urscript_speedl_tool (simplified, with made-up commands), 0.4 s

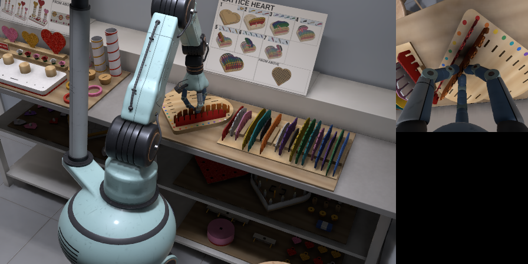R -2 1052 1500, 3 100 -7, -32 8 94, 11, tips 0 -15 146, 11 7 146, -11 7 146. Base. Camera 1906, 0 61 79, 100 0 0

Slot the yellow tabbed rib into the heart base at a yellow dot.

speedl(in_tool([-0.003, -0.004, -0.041, 0.00, 0.00, 0.00]), a=5)
rq_move(227)
set_thumb([0.000, 0.000, 0.000])
set_index([-0.003, 0.000, 0.000])
set_middle([0.000, 0.000, 0.000])
set_base([0.000, 0.000, 0.000])
